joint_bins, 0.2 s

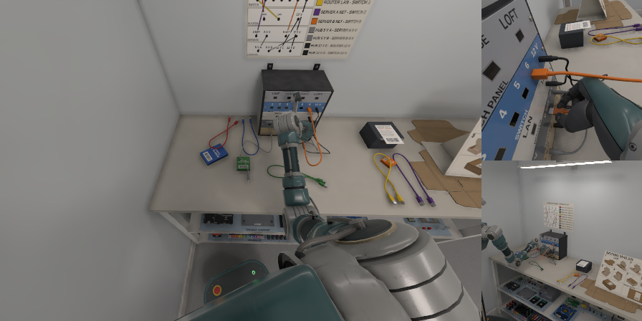R joints 18 12 17 94 -34 -83 116, 546 -490 85, 65 -29 -70, -52 -84 -14, 0, tips 11 36 124, 16 57 126, 6 45 63, -10 43 55, -22 42 51. Torso joints 722. Base. Camera 118 -30 633, 53 -21 -82, -37 -93 0

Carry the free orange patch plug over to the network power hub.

130 128 128 126 126 126 128 1 128 128 128 128 128 128 128 128 128 128 128 128 128 128 128 128 128 128 128
